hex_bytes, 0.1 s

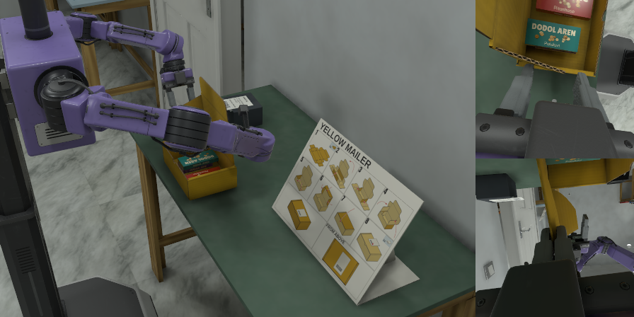R -41 918 1481, -40 38 83, -88 9 -46, 7. L -184 923 1660, 20 87 -46, -92 0 -39, 53. Base. Camera 1091, -1 56 83, 100 1 0

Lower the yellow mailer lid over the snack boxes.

7F485E80B85381371AFF67E28538388008008006F5800800800
